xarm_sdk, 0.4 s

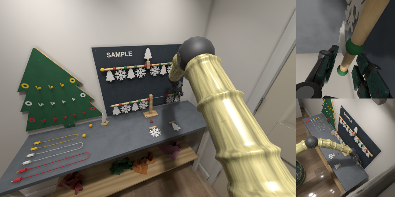R 1034 -387 171, 41 -44 -80, 91 23 34, 40. Base. Head -6 30. Camera 140 -10 654, 86 -9 -50, -10 -99 0
arm.set_servo_cartesian([1033.5, -386.9, 170.6, 156.8, 29.7, 92.2])
arm.set_gripper_position(306)
base.move(0.0, 0.0, 0.0)
head.move(-6.0, 30.2)

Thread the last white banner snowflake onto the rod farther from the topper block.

arm.set_servo_cartesian([1018.1, -385.1, 191.9, 157.6, 29.4, 92.6])
base.move(-0.1, 0.0, 0.0)
head.move(-6.1, 30.2)
